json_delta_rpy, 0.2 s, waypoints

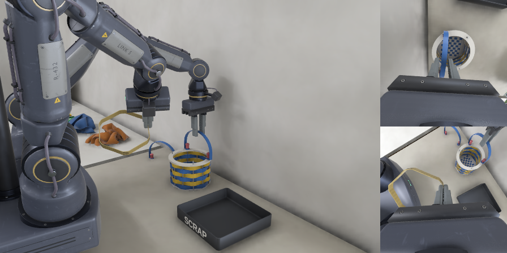R 339 -67 292, 19 52 -83, 94 -34 0, 0. L 584 58 185, 0 0 -100, -99 -14 0, 21. Base. Camera -23 -924 576, 48 82 -31, 86 -51 -1

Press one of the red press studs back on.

{"right": {"position": {"x": 0.1, "y": -0.2, "z": 0.0}}, "left": {"position": {"x": 2.8, "y": -20.1, "z": -16.7}, "rotation": {"roll": 0.0, "pitch": 0.0, "yaw": -0.1}}, "base": {"forward": 0.1, "left": 0.0, "turn_left": 0.0}}
